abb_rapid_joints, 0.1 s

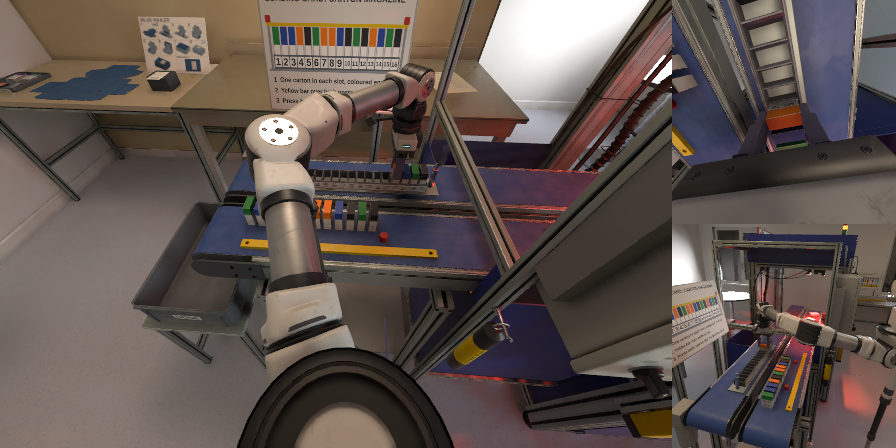R joints -25 105 96 71 73 90 -136, 845 -113 962, -1 0 -100, 100 2 -1, 43. Torso joints 605. Base. Camera 248 6 1394, 66 5 -75, 8 -100 0
MoveAbsJ [-25.5,105.5,95.8,71.5,73.3,90.1,-136.4], vmax, fine, tool0;
g_MoveTo 42.8;
Set_torso [605.2];
Set_base [0.0,0.0,0.0];

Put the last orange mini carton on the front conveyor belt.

MoveAbsJ [-25.3,106.7,95.0,70.6,72.4,91.4,-135.9], vmax, fine, tool0;
g_MoveTo 37.1;
